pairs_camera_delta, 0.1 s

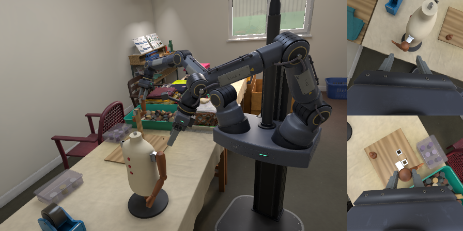R -217 -124 1569, -27 96 7, -68 -24 69, 37. L -6 82 849, -39 81 44, 13 -42 90, 62. Base. Camera 816, -11 -91 -41

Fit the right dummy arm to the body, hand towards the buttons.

R: position x=+43 y=-9 z=+4 rotation rx=-0.1 ry=-5.5 rz=-2.7 grip=-37 | L: position x=+0 y=+0 z=+0 | base forward=+0 left=+0 turn_left=+0.0
